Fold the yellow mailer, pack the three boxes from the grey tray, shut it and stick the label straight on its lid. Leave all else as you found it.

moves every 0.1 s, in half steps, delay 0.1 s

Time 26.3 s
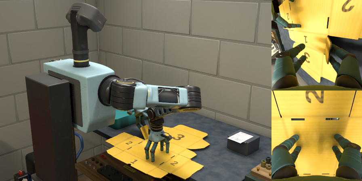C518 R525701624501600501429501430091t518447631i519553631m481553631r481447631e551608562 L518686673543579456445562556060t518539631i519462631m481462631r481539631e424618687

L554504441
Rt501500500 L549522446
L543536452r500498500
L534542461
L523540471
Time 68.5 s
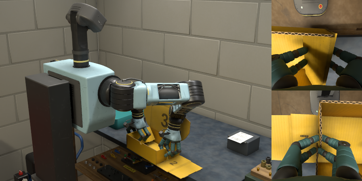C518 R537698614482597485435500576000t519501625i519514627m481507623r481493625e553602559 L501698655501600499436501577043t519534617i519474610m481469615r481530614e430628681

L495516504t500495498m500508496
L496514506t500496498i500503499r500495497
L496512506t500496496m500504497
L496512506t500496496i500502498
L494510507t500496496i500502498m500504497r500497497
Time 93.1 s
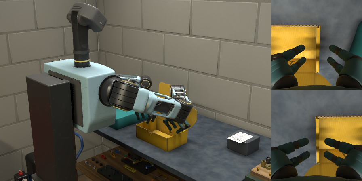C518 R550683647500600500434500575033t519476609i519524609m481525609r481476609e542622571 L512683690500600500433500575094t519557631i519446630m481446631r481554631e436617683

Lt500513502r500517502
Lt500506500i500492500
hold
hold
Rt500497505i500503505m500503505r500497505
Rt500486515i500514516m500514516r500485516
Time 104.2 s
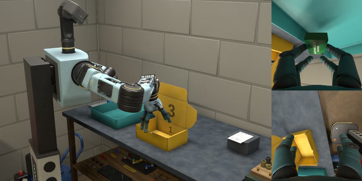C518 R522661625516598508412518455112t519433631i519567631m481566631r481434631e494601547 L490673731556583502498499600040t519527631i519471631m481482629r481516629e395615770

L542498364498542501500e593536480
L553498371498542501500e603534471
L564498375499540498500e608532463
L574498379499540498500
L581498385499540498500
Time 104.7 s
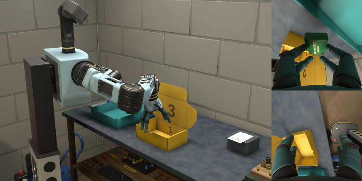C518 R523661625516598508412518455112t519433631i519567631m481566631r481434631e494601547 L500673707554583487524500597040t519527631i519471631m481482629r481516629e416622764

L587496389500540500500
L589496390500540500500
L592496392499538498500
L592496392499538498500
L593496393499538498500
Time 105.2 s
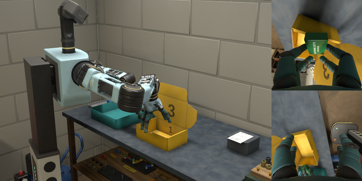C518 R523661625516598508412518455112t519433631i519567631m481566631r481434631e494601547 L519673684548583473550500587040t519527631i519471631m481482629r481516629e438624750

L593496393499538498500
L593496393499538498500
L593496393499538498500
L576496411499532498500
L547496444
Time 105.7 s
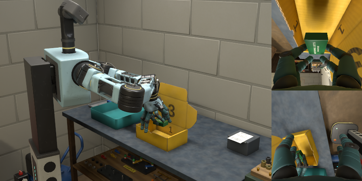C518 R523661625516598508412518455112t519433631i519567631m481566631r481434631e494601547 L538673662538584461572500570040t519527631i519471631m481482629r481516629e456622726

hold
hold
hold
R496498501
hold
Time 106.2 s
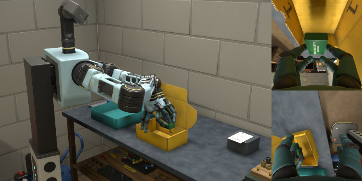C518 R522661625516598508412518455112t519433631i519567631m481566631r481434631e494601547 L542673657537583458576500566040t519527631i519471631m481482629r481516629e457621721

hold
hold
L495498504
hold
hold
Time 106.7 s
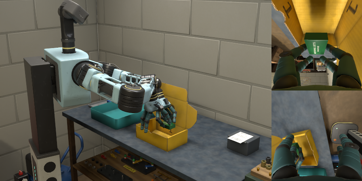C518 R522661625515598508412518455112t519433631i519567631m481566631r481434631e494601547 L542673657537583458575500566040t519527631i519471631m481482629r481516629e457621722

hold
hold
L499530509
L500560515
L500584517
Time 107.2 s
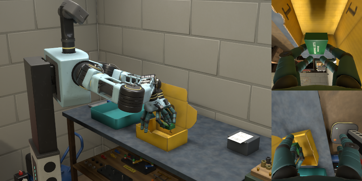C518 R522661625516598508412518455112t519433631i519567631m481566631r481434631e494601547 L543677658537583458575500566040t519527631i519471631m481482629r481516629e457623721

L500588515
L499584509499498498500t500493499i500513497
L498576505
L494560502
L494542502500500500500
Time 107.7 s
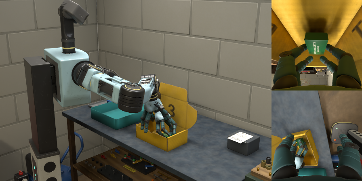C518 R523661625516598508412518455112t519433631i519567631m481566631r481434631e494601547 L543694660537583458575500566040t519527631i519471631m481482629r481516629e455629715

L496524501
hold
hold
L496498501
hold
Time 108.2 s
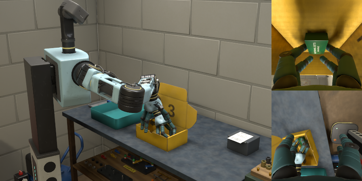C518 R522661625516598508412518455112t519433631i519567631m481566631r481434631e494601547 L543697660537583458575500566040t519528631i519471631m481482629r481516629e455630713

hold
L496496501t500496499i500506499
L496494501t500499500i500501500
Lt500502500i500498500m500498500r500502500
Lt500504500i500496500m500495500r500505500
Lt500511500i500490500m500485502r500516502
Lt500512500i500488500m500483502r500519502
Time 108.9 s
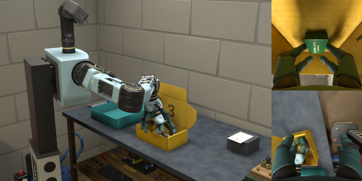C518 R522661625516598508412518455112t519433631i519567631m481566631r481434631e494601547 L543696660537583458575500566049t519532631i519467631m481478629r481521629e455630713

Lt500507500i500494500m500485502r500516502
Lm500490501r500510501
Lt500499500r500505500
Lr500503500
hold
Lm500499500
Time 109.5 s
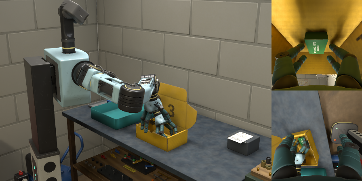C518 R522661625516598508412518455112t519433631i519567631m481566631r481434631e494601547 L543696660537583458575500566062t519539631i519461632m481462631r481538631e455630713

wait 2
L496450501t500504500i500497500m500495500r500505500e507480527
L494404502e509464550
L486372512m500496500r500504500
L474372526503500503500
L448404553507500506500
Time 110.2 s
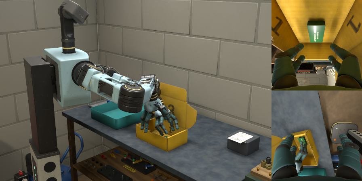C518 R522661625515598509412518455112t519433631i519567631m481566631r481434631e494601547 L541678663537583459575500566068t519543631i519458632m481458631r481542631e456624723

L426442579508502510500
L410474599511502511500
L402488609512502513500e441486606
L399496612514502514500
L399498612514502514500
